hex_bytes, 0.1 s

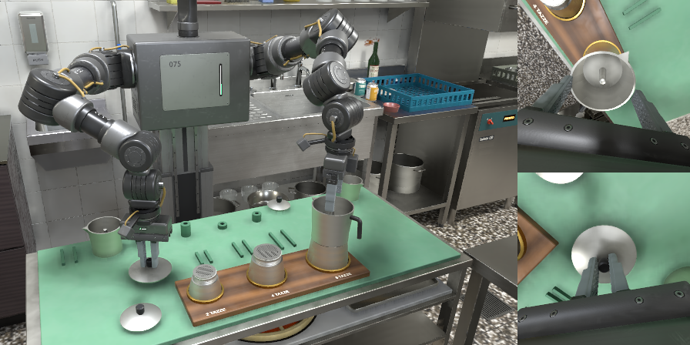R -248 669 933, 0 100 0, -100 0 6, 17. L 195 515 997, 0 100 1, 32 0 95, 91. Base. Camera 727, 1 41 91, 100 -3 0

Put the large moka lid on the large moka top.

8247A47298037FF874ECF81687B7D87FA8066262C3800800800
